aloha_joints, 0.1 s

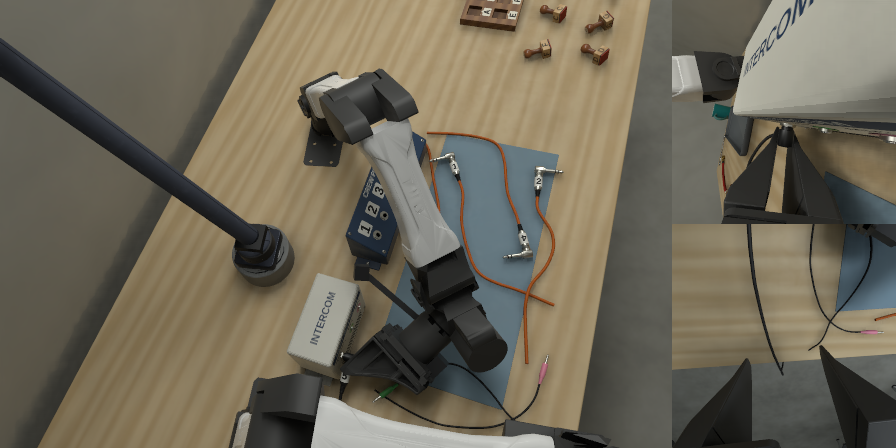R joints 0 23 77 79 88 1, 398 -293 122, 3 4 -100, 3 100 4, 75. L joints 55 47 86 20 23 42, 182 -171 45, -65 -67 -35, 8 40 -91, 12. Camera 319 -324 855, -21 42 -88, 97 17 -16
[0.965, 0.822, 1.497, 0.347, 0.405, 0.732, 0.16, -0.003, 0.398, 1.336, 1.373, 1.530, 0.025, 1.00]

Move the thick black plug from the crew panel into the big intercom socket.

[0.965, 0.822, 1.497, 0.347, 0.405, 0.732, 0.36, -0.003, 0.398, 1.336, 1.373, 1.530, 0.025, 1.00]
